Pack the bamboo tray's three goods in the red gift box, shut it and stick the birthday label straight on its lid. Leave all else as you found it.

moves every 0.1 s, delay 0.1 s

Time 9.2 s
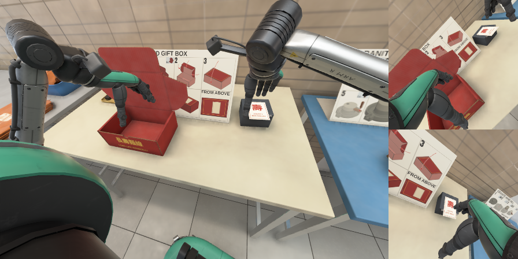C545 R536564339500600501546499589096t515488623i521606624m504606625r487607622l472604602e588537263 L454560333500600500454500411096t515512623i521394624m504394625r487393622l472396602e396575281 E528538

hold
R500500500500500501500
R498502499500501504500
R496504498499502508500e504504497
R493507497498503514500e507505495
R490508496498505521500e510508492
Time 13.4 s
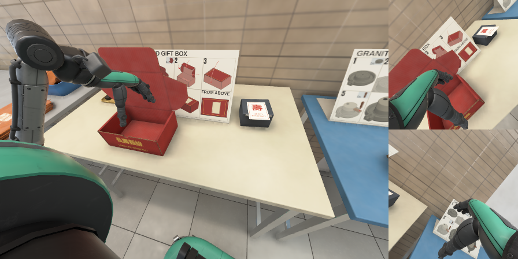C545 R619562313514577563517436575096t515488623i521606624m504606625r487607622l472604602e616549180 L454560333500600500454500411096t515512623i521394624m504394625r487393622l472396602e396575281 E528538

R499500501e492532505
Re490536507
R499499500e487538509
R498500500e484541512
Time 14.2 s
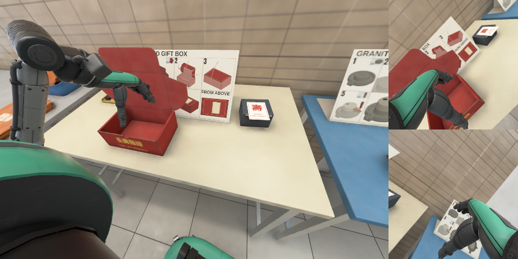C545 R619562313514577563517436575096t515488623i521606624m504606625r487607622l472604602e604580190 L454560333500600500454500411096t515512623i521394624m504394625r487393622l472396602e396576281 E528538

R499499501e470536528
R498499501e468532531
R498499501500499500500e472525528
Re483513516
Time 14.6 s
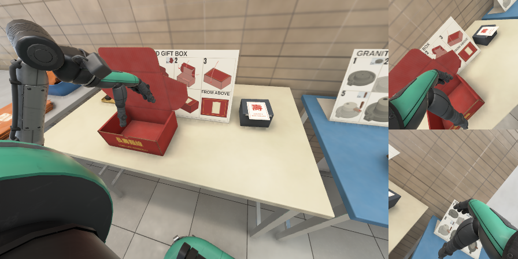C545 R619562313514577563517436575096t515488623i521606624m504606625r487607622l472604602e591593202 L454560333500600500454500411096t515512623i521394624m504394625r487393622l472396602e396576281 E528538

hold
R501499499
hold
hold
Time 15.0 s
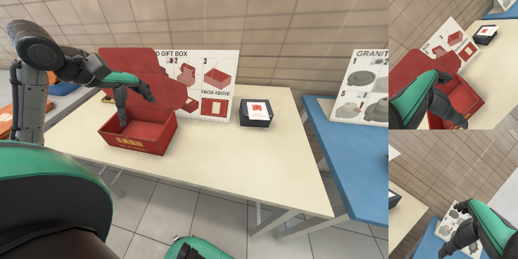C545 R619562313514577562517436575096t515488623i521606624m504606625r487607622l472604602e590594203 L454560333500600500454500411096t515512623i521394624m504394625r487393622l472396602e396576281 E528538

B500501500
B499504499
B497509497
B495514495
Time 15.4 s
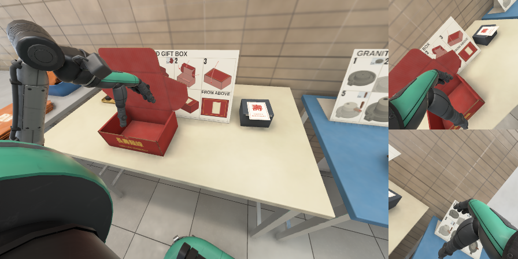C545 R619562313513577562517436575096t515488623i521606624m504606625r487607622l472604602e589594203 L454560333499600500454500411096t515512623i521394624m504394625r487393622l472396602e396576281 E528538

B494518494
B493523493
B492527492
B490531490
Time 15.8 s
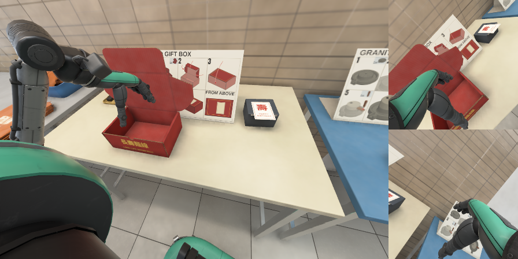C545 R619562313514577563517436575096t515488623i521606624m504606625r487607622l472604602e590594203 L454560333499600500454500411096t515512623i521394624m504394625r487393622l472396602e396576281 E528538

B489535489
B488539488
B487542487
B486545486
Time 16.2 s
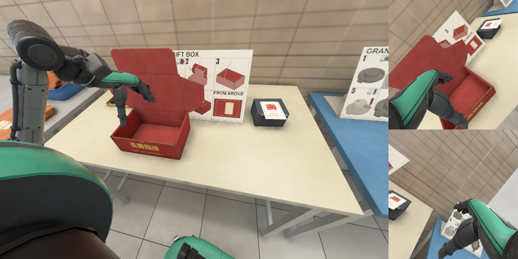C545 R619562313514577563517436575096t515488623i521606624m504606625r487607622l472604602e590594203 L454560333500600500454500411096t515512623i521394624m504394625r487393622l472396602e396576281 E528538

B486548485
B485550485
B484552484
B483554483
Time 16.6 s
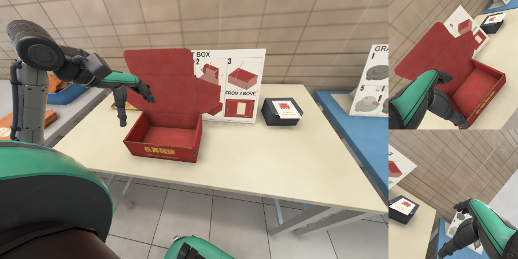C545 R619562313514577562517436575096t515488623i521606624m504606625r487607622l472604602e590594203 L454560333500600500454500411096t515512623i521394624m504394625r487393622l472396602e396576281 E528538

B483556482
B483557482
B483557482
B483557483
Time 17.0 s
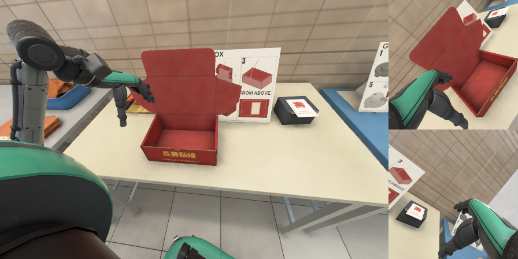C545 R619562313514577563517436575096t515488623i521606624m504606625r487607622l472604602e590594203 L454560333500600500454500411096t515512623i521394624m504394625r487393622l472396602e396576281 E528538

B483557483
B483557482
B483556482
B483555483
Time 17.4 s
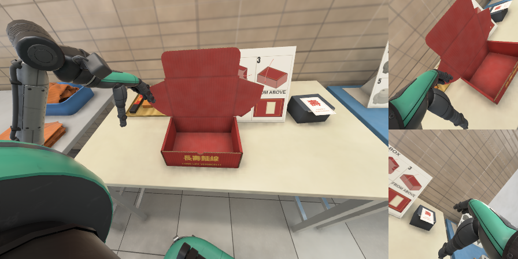C545 R619562313514577562517436575096t515488623i521606624m504606625r487607622l472604602e590594203 L454560333500600500454500411096t515512623i521394624m504394625r487393622l472396602e396576281 E528538

B484552484
B485550485
R501500500 B486548485
B486545486
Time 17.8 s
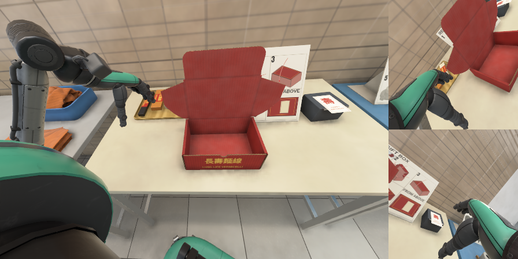C545 R619562313514577563517436575096t515488623i521606624m504606625r487607622l472604602e590594203 L454560333500600500454500411096t515512623i521394624m504394625r487393622l472396602e396576281 E528538

B487542487
B488539488
L501499499 B489535489
B490531490
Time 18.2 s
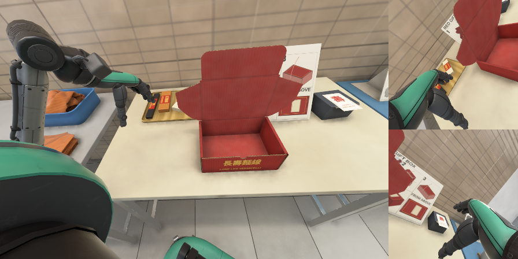C545 R619562313514577562517436575096t515488623i521606624m504606625r487607622l472604602e591594203 L454561333500600500454500411096t515512623i521394624m504394625r487393622l472396602e397576281 E528538

B492527492
B493523493
B494518495
B495513495
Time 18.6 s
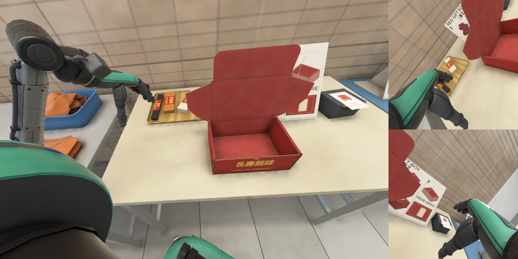C545 R619562313514577562517436575096t515488623i521606624m504606625r487607622l472604602e591594203 L454561333500600500454500411096t515512623i521394624m504394625r487393622l472396602e397576281 E528538

B497509497
hold
hold
hold
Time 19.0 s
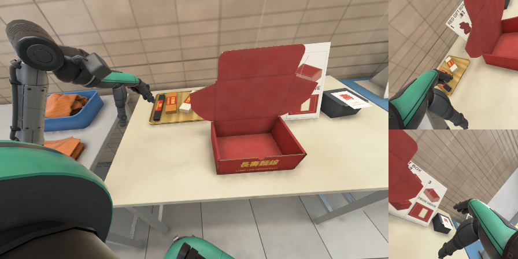C545 R619562313514577562517436575096t515488623i521606624m504606625r487607622l472604602e590594203 L454560333500600500454500411096t515512623i521394624m504394625r487393622l472396602e397576281 E528538

hold
hold
hold
hold
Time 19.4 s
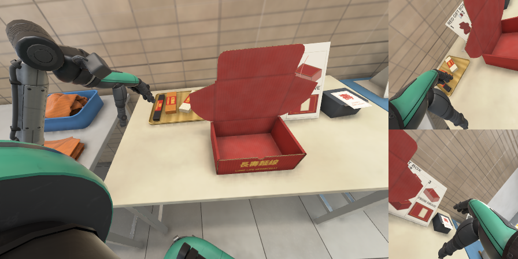C545 R619562313514577562517436575096t515488623i521606624m504606625r487607622l472604602e590594203 L454560333500600500454500411096t515512623i521394624m504394625r487393622l472396602e396576281 E528538

hold
L501502510500497500500t500496501i500504501m500504500r500505500l500503502e494492500
L502505522500493499500t500490501i500510501m500510500r500510500l500507504e488483500
L503508534500489498500t500489501i500512501m500512500r500512500l500509505e488479505
L505510541501486498500t500494500i500505500m500510500r500505500l501508504
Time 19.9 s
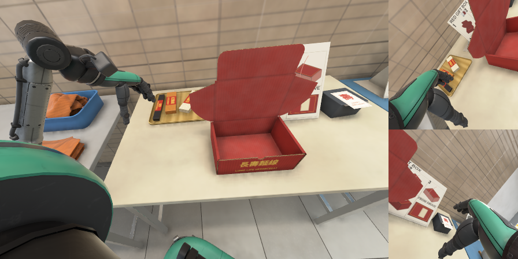C545 R619562313514577563517436575096t515488623i521606624m504606625r487607622l472604602e590594203 L454562339500600500459500409088t515505624i521403626m504401625r488401622l472401605e393570282 E528538

L507512544501483498500t500495500i500504500m500505500r500505500l501503501
L510513545502481497500t500495501m500501500l500502501
L511514544502480497500t500484501i500509501m500503500
L513514541502481497500t500498500i500501500m500501500e500463522
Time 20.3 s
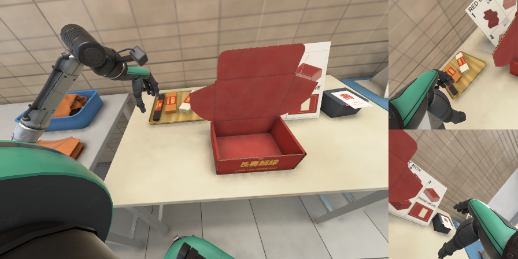C545 R619562313514577562517436575096t515488623i521606624m504606625r487607622l472604602e590594203 L458567357503600501482502402074t515497625i521409626m504408625r488407622l473408608e391558289 E528538

L511512535502483497500t500492500i500503500m500503500e501463520
L509510529502485498500t500507499i500497499m500499500e507480519
L508509526502486498500e518508520
L513509529502485497500
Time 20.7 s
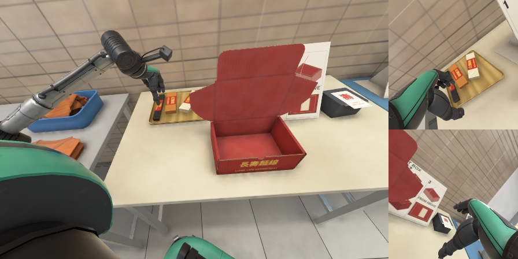C545 R619562313514577562517436575096t515488623i521606624m504606625r487607622l472604602e590594203 L461572371505600504506503400068t515493625i521411626m504409625r488408622l472407608e394551298 E528538

L516512531502483497500i500499500
L518514532501481498500
L519513531501480498500t500501500
L519512530502480498500
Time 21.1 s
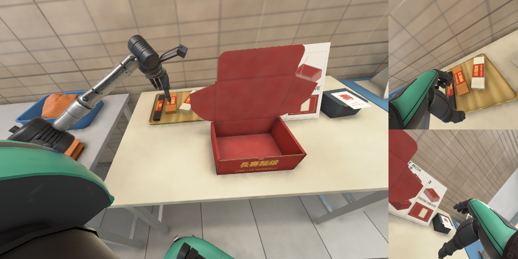C545 R619562313514577562517436575096t515488623i521606624m504606625r487607622l472604602e590594203 L467577384508599506530504405073t515497624i521409625m504408625r488408622l472407608e411562308 E528538

L518512529502480498500
L518512528502481497500
L518512527502481497500
L517512525502480498500
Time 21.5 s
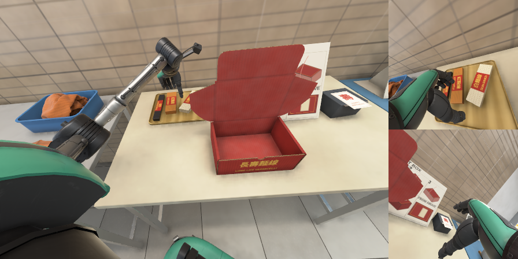C545 R619562313514577562517436575096t515488623i521606624m504606625r487607622l472604602e590594203 L474582396509599510555503417074t515498624i521409625m504408625r488408622l472407608e428566315 E528538

L516511524502480498500
L515510522502480498500
L513509519502480497500
L511508516502480497500
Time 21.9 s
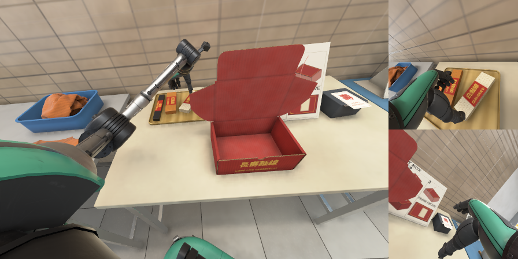C545 R619562313514577562517436575096t515488623i521606624m504606625r487607622l472604602e590594203 L480587405509599514576503435074t515498624i521409625m504408625r488408622l472407608e444564320 E528538

L509507514501480498500
L507505511501483498500
L505503507501486498500
L502501503501491499500
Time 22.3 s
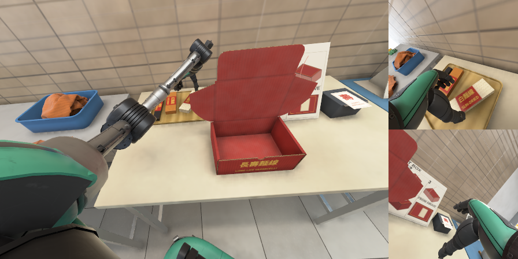C545 R619562313514577562517436575096t515488623i521606624m504606625r487607622l472604602e590594203 L484590411508598518590500457074t515498624i521409625m504408625r488408622l472407608e457559322 E528538

hold
hold
L499500500
hold
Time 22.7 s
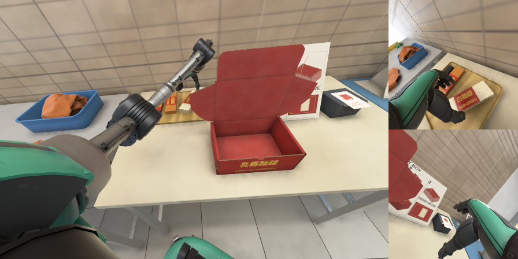C545 R619562313514577562517436575096t515488623i521606624m504606625r487607622l472604602e590594203 L484590411508598519592500462074t515498624i521409625m504408625r488408622l472407608e459558322 E528538

hold
Le495497502
Le490491504
Le488487506
Le488484505
